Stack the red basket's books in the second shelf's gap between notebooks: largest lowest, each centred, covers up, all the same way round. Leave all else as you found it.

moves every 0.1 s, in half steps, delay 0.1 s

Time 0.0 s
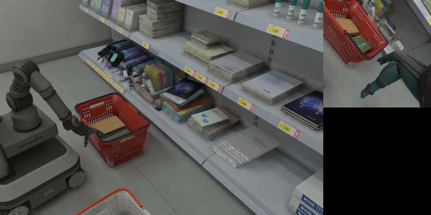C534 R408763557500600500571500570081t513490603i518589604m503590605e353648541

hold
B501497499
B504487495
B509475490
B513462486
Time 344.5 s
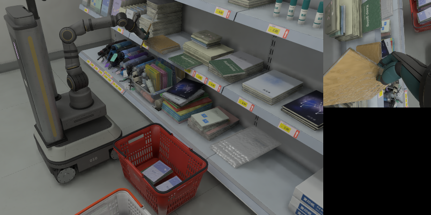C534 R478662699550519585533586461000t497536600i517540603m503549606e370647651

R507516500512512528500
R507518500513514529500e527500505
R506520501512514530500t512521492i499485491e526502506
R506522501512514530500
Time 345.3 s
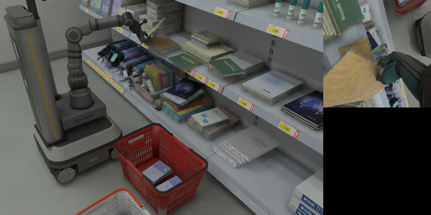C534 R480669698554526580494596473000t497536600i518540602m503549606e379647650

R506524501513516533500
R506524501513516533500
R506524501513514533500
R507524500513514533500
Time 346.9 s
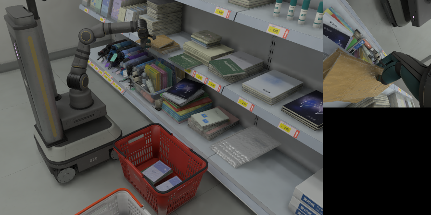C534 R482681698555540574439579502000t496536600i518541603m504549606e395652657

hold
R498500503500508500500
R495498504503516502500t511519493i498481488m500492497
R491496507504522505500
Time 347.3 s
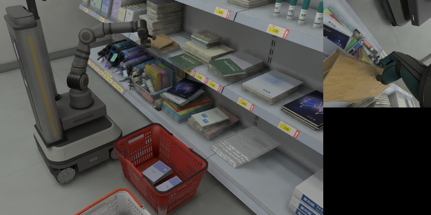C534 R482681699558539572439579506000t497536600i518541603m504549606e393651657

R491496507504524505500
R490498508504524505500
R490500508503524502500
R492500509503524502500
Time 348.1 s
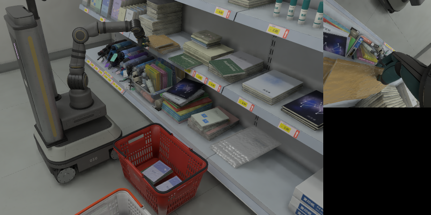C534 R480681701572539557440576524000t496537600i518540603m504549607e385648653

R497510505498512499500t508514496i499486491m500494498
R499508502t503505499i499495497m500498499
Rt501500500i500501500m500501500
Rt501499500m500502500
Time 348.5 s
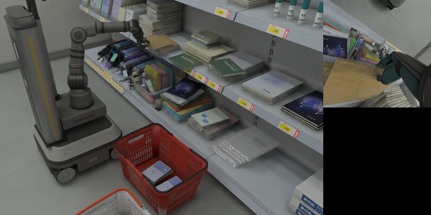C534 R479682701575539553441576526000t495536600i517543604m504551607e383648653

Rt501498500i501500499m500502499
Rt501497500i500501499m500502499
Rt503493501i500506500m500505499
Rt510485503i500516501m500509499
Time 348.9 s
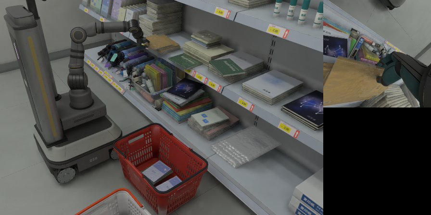C534 R479682701575539553441577526004t496532600i518545603m504553606e383648653

Rt513483504i500519502m500511500
Rt511487503
Rt507494502m499504500
Rt504498501
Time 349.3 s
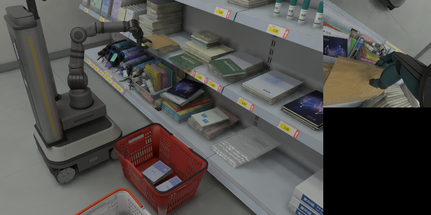C534 R479682701575539553441577526035t510516604i518563605m504564606e383648653

hold
Rt502500500
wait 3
R484498491t500497500i500502500m500502500
R465500480
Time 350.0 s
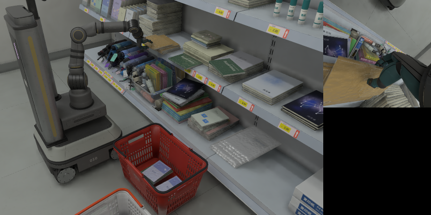C534 R479682701575539553442577526036t512515604i518564605m503564606e383648653

R450502471
R444506469497498501500
R448508479488496493500
R457506491480494483500
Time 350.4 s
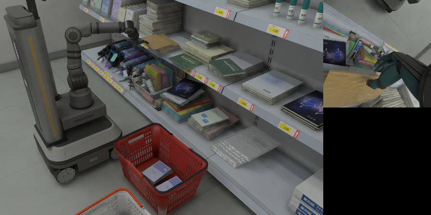C534 R470683697575539553443579523040t512513604i518565605m503566606e375647649

R466506503470492476500
R475508511465490473500e446522540
R479510516462490471500e453522537
R481512517462490471500
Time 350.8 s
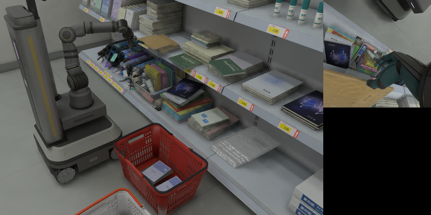C534 R466684698578537550455589505040t512513604i518565605m503566606e365650656

R481512517462490471500
R484512519463490472500
R500510521471492478500
R519506523480496486500
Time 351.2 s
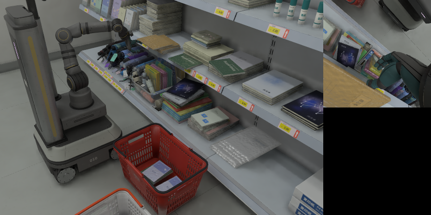C534 R464686700581535547467594487040t512513604i518565605m503566606e359654662

R532502524
R540502523
R541500524
R543500525
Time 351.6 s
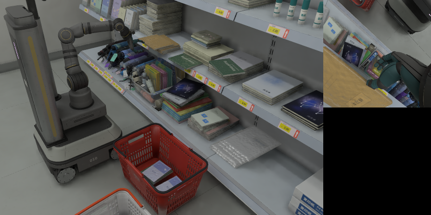C534 R470686705582534546470594483040t512512604i518565605m503566606e364655665

R544500524t501501500
R542500523
R536500519
R526500515
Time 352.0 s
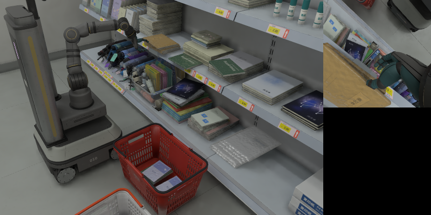C534 R476686708582534546470594483040t513513604i518565605m503566606e370655668

R516500509
R505498503
R491490492e493492484
R474476480499498502500e480486474
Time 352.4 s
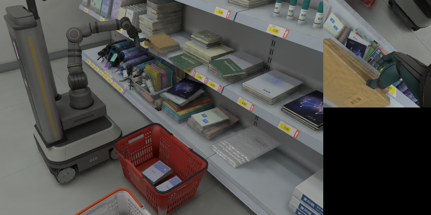C534 R477686709582534546470594483040t513513604i518565605m503566606e372655668

R470452468498496503500
R472430460496494507500
R484406451493494512500e518486478
R492390447491492516500e541488485
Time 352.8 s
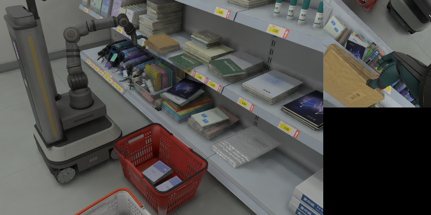C534 R472677704579537548468593481040t513513604i518565605m503566606e370653663

R497384442491490516500e558488483
R498386443491490516500
R499400451492490514500
R501418459493492512500
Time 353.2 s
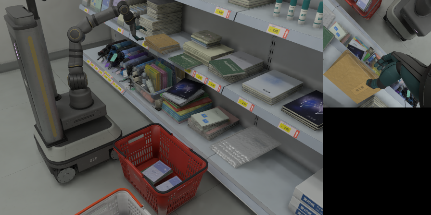C534 R471657694573548550461588473040t513513604i518565605m503566606e380651661

R500446472
hold
hold
hold
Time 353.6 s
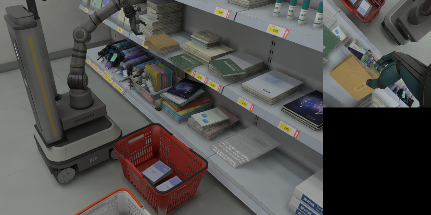C534 R471653692571550550459587471040t513513604i518565605m503566606e386651659

hold
hold
R493514496504512509500t500494500i500506500m500505500
R483528493507524520500t500489500i500511500m500511500
R478540490512532528500t500484500i500516500m500515500
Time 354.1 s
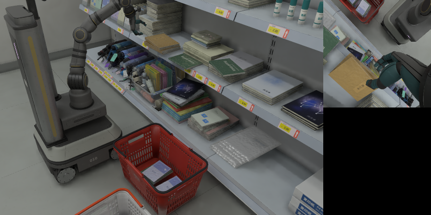C534 R470655691571553546452585476055t513506605i518573605m503573606e386651659

R475546488512536530500t500483499i500514500m500517499
R476548486513538533500t500486499i500510500m500514500
R473548487513538533500i500507499m500508500
R474546485513538533500i500504499
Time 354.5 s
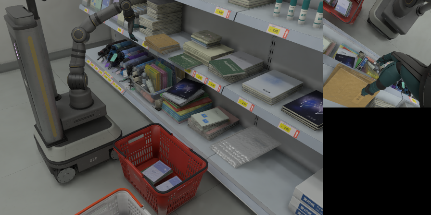C534 R466662689570561537437577492081t513490603i518587605m503589606e384651660

R474546485513538533500
R474546485513538533500
R476548486513538533500
R476548486513538533500
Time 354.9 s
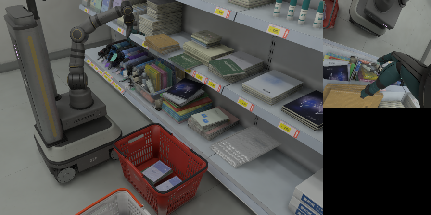C534 R462670686565571528425565511081t513489603i518589604m503589606e382651659

R476548486513538533500
R474546485513538533500
R476546486513538533500
R476546486513536533500
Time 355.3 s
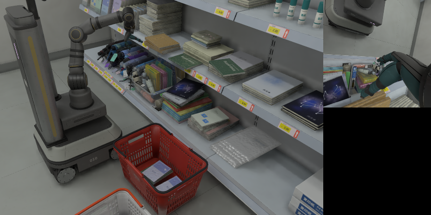C534 R458677684556580521419549532081t513489603i518589604m503589606e380650659

R477548484513536533500
R477548484513538533500
R477548484513538533500
R477546484513538533500
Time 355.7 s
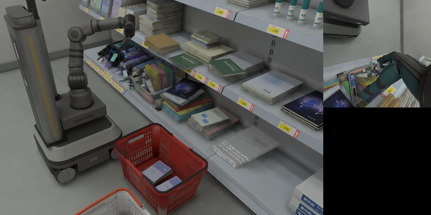C534 R454685681545588516420531552081t513489603i518589604m503589606e379650660

R477546484513538533500
R475546483513538533500
R477548484513538533500
R477548484513538533500
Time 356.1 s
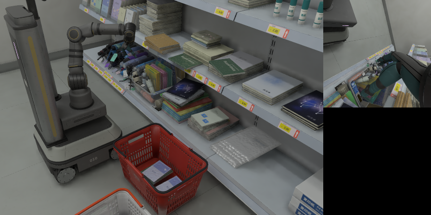C534 R449693679532594515429513569081t513489603i518589604m503589606e378651660

R479546485514536531500
R484532488510526522500
hold
R498506496501506505500
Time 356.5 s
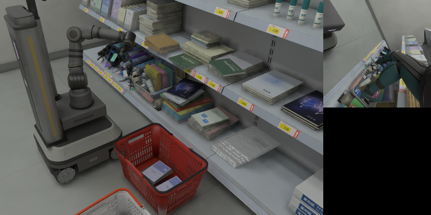C534 R446699677521596516440499580081t513489603i518589604m503589606e377651660

R498502499
hold
R500500500
hold
R502492501e500490496
R501480498e500478496
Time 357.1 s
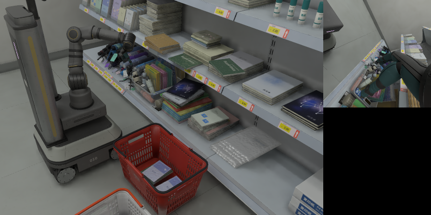C534 R446699677520597516441499581081t513489603i518589604m503589606e377651660

R500464500e500462496
R501450498e499450497
R500436500e499444497
R500432500e501442498
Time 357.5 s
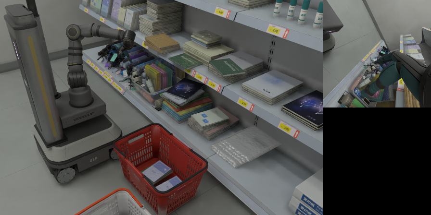C534 R446693676520597516441499581081t513489603i518589604m503589606e377644660

R500434500e500442500
R502440501e500442500
R503442499e502442501
R503440499e500442500
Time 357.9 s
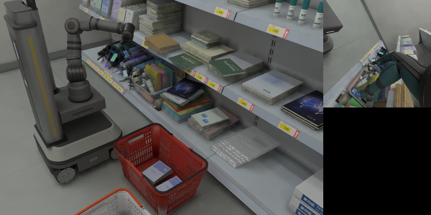C534 R446682677520597516441499581081t513489603i518589604m503589606e377635660

R501442498e500442500
R500442500e500442500
R500442500e500442500
R500442500e500442500
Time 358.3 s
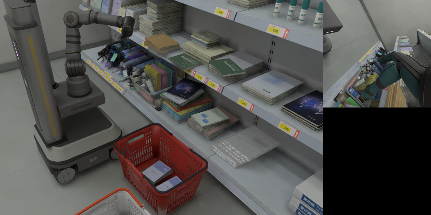C534 R446674676520597516441499581081t513489603i518589604m503589606e377626660

R500444500e500442500
R500450500e500442500
R502460501e502446501
hold
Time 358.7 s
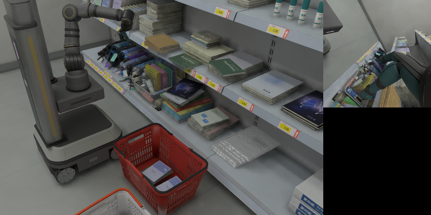C534 R446665677520597516441499581081t513489603i518589604m503589606e377617660

R503488499
hold
hold
hold
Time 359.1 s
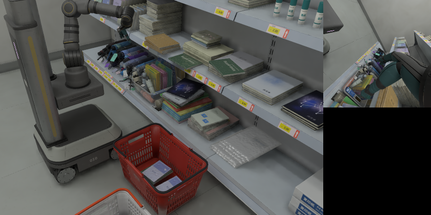C534 R446663677520597516441499581081t513489603i518589604m503589606e377614660

hold
B503500500
B514502500
B529504500
B544507500
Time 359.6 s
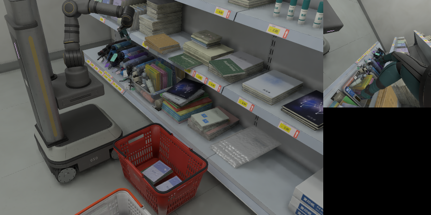C534 R450663680520597516441499581081t513489603i518589604m503589606e382614664

B552508500
B555508500
B551507500
B542506500
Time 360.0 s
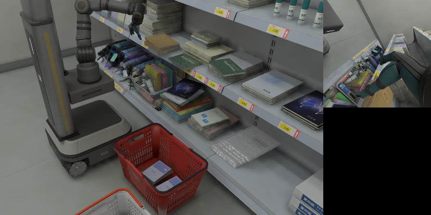C534 R464663694520597516441499581081t513489603i518589604m503589606e398614679

B527504500
hold
hold
B500500500
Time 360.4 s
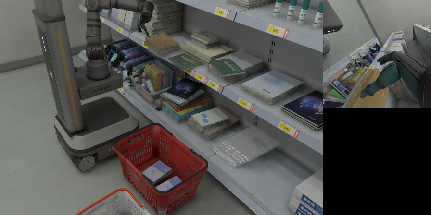C534 R471663701520597516441499581081t513489603i518589604m503589606e403614684

Rm500499500
Ri498500500m500484498
Ri497500500m501459485
Ri496500499m501455469
